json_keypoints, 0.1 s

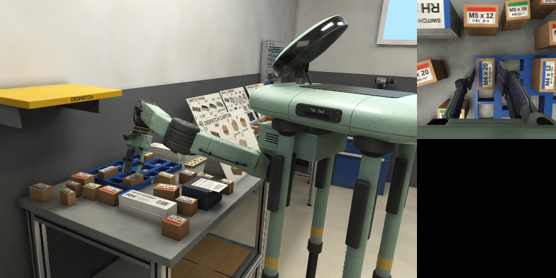R 683 290 83, -10 33 -94, 96 29 0, 45. Base. Camera -405 926 553, 70 -67 -26, -68 -73 4
{"arm": {"points": [694.3, 251.0, 195.8, 651.6, 281.1, 83.1, 713.6, 299.7, 83.1]}, "base": [0.0, 0.0, 0.000]}

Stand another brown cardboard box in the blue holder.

{"arm": {"points": [693.9, 277.0, 206.1, 654.2, 313.7, 94.4, 716.3, 326.1, 94.4]}, "base": [-0.1, -0.2, 0.000]}
